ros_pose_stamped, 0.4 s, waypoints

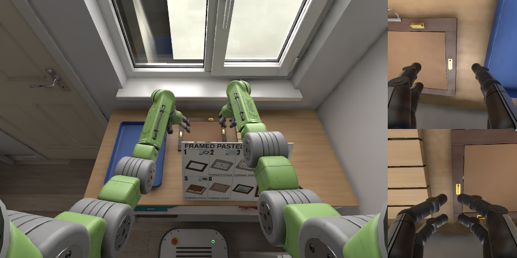R 649 -178 91, 9 0 -100, 1 100 0, 15, tips 18 -15 147, 18 16 146, -18 16 146, -18 -15 147. L 620 85 90, 14 -14 -98, 3 99 -13, 82, tips 18 39 157, 18 -59 153, -18 -59 153, -18 59 153. Base. Head 0 56. Camera 106 0 850, 55 0 -83, 0 -100 0
right_pose: {position: {x: 0.6491, y: -0.1780, z: 0.0909}, orientation: {x: 0.005, y: 0.999, z: -0.001, w: 0.045}}
right_gripper: {position: 0.0148}
right_thumb: {thumb_x: 0.0185, thumb_y: -0.0150, thumb_z: 0.1469}
right_index: {index_x: 0.0184, index_y: 0.0158, index_z: 0.1465}
right_middle: {middle_x: -0.0184, middle_y: 0.0160, middle_z: 0.1464}
right_ring: {ring_x: -0.0184, ring_y: -0.0154, ring_z: 0.1466}
left_pose: {position: {x: 0.6200, y: 0.0847, z: 0.0895}, orientation: {x: 0.011, y: 0.995, z: -0.067, w: 0.070}}
left_gripper: {position: 0.0821}
left_thumb: {thumb_x: 0.0184, thumb_y: 0.0395, thumb_z: 0.1569}
left_index: {index_x: 0.0184, index_y: -0.0586, index_z: 0.1527}
left_middle: {middle_x: -0.0184, middle_y: -0.0586, middle_z: 0.1527}
left_ring: {ring_x: -0.0184, ring_y: 0.0586, ring_z: 0.1527}
base: {forward: 0.0000, left: 0.0000, turn_left: 0.000}
head: {pan: 0.000, tilt: 0.980}

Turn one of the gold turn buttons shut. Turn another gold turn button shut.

right_pose: {position: {x: 0.6490, y: -0.1780, z: 0.0909}, orientation: {x: 0.005, y: 0.999, z: -0.001, w: 0.045}}
right_gripper: {position: 0.0153}
right_index: {index_x: 0.0184, index_y: 0.0159, index_z: 0.1465}
right_middle: {middle_x: -0.0184, middle_y: 0.0161, middle_z: 0.1464}
right_ring: {ring_x: -0.0184, ring_y: -0.0155, ring_z: 0.1465}
left_pose: {position: {x: 0.6200, y: 0.0847, z: 0.0896}, orientation: {x: 0.011, y: 0.995, z: -0.067, w: 0.070}}
left_gripper: {position: 0.0000}
left_thumb: {thumb_x: 0.0184, thumb_y: -0.0405, thumb_z: 0.1309}
left_index: {index_x: 0.0184, index_y: -0.0121, index_z: 0.1562}
left_middle: {middle_x: -0.0184, middle_y: -0.0140, middle_z: 0.1563}
left_ring: {ring_x: -0.0184, ring_y: 0.0140, ring_z: 0.1563}
base: {forward: 0.0001, left: 0.0000, turn_left: 0.000}
